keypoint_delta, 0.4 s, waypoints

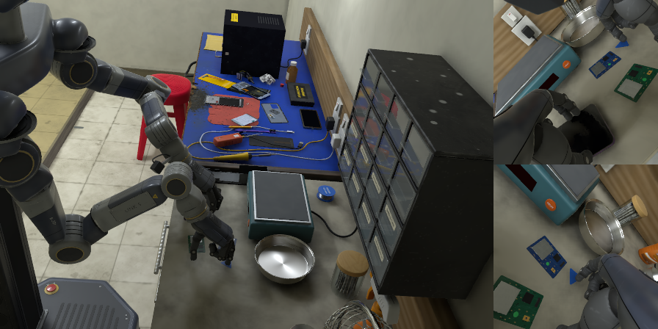R -1 832 799, -11 98 -16, 99 11 1, 47, tips 15 4 124, 15 89 125, 6 44 75, -10 40 66, -21 39 59. L -50 830 988, 0 100 -1, -98 1 22, 55, tips 16 -17 124, 23 -87 126, 6 -88 126, -10 -40 66, -22 -39 60. Camera 852, 6 56 82, 99 -10 0

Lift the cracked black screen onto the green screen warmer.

R469502489502501516493501516t500500500i500499501m500500500r500500500l500500500 L473502502509499512492499488t499497500i500500500m501500500r500500500l501500500
